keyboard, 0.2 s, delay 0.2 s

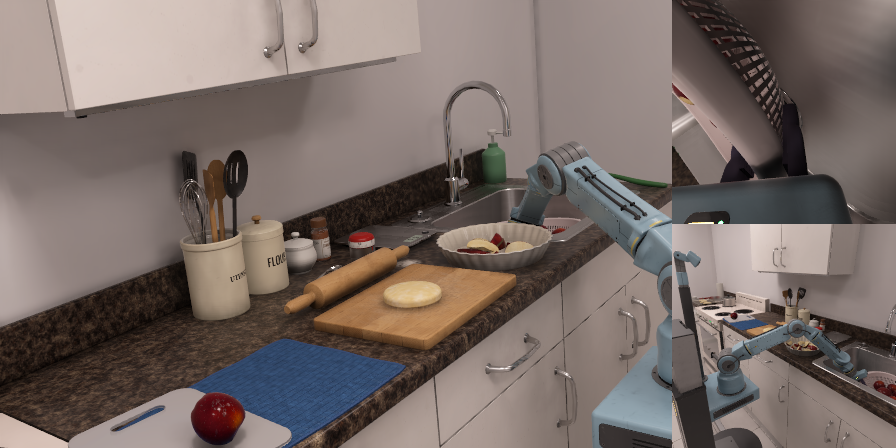R 471 666 2053, 22 74 64, -24 67 -70, 22. Base. Camera 1448, -3 24 97, 99 11 0

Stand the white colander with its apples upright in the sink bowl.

> x22
